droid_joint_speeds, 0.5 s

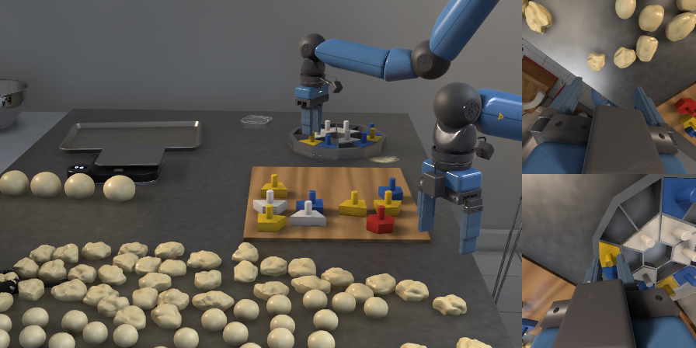R joints 58 24 73 0 -97 7, 347 -642 68, 0 0 -100, -91 -42 0, 30. L joints -4 27 79 0 -105 4, 591 178 122, 0 0 -100, 0 -100 0, 94. Torso joints 721. Base. Camera 1429 1077 644, -45 -83 -33, -88 47 0

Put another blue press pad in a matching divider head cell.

[-0.22, -0.35, 0.62, 0.01, -0.27, 0.17, 0.68, 0.00, 0.00, 0.00, 0.00, 0.00, 0.00, 0.00, 0.000, 0.000, 0.000, 0.000]
